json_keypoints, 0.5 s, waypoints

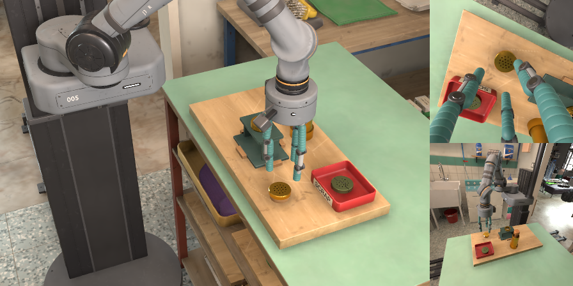R 412 366 122, 0 0 -100, -37 -93 0, 57. Base. Camera 1286 -115 962, -74 27 -62, 36 93 -2
{"arm": {"points": [411.3, 365.1, 241.6, 426.0, 401.4, 121.8, 397.2, 329.7, 121.5]}, "base": [0.0, 0.0, 0.000]}

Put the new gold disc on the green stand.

{"arm": {"points": [410.1, 356.4, 240.6, 424.0, 391.8, 120.4, 395.3, 320.0, 120.8]}, "base": [-0.2, -0.1, 0.000]}
